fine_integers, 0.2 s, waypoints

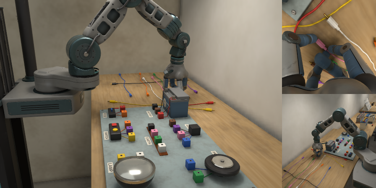R 588 23 873, -1 10 -100, -4 99 10, 10, tips 0 -52 156, 10 0 158, 0 -23 110, -10 0 158. Base. Camera 250 -1026 1247, 16 93 -32, 99 -17 1
58764,2324,87282,644,-31339,-1529,963,0,-5166,15614,989,0,15773,0,-2303,10951,-996,0,15778,0,0,0

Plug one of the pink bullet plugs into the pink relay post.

58767,2333,88072,753,-31358,-1593,905,0,-5166,16014,756,0,15671,0,-2320,10984,-756,0,15671,0,0,-4
